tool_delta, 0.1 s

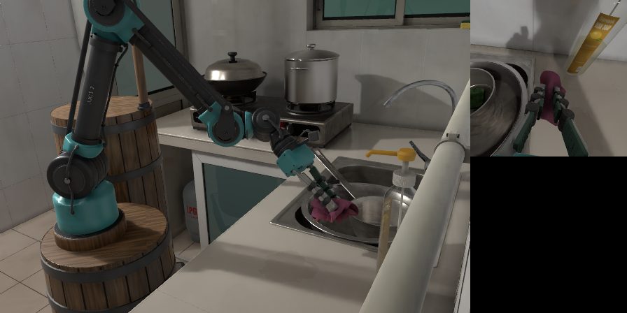R 210 451 856, 57 63 -53, -68 0 -73, 14. Camera 744, -2 35 94, 100 5 0

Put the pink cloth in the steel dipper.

R500500500501500499494
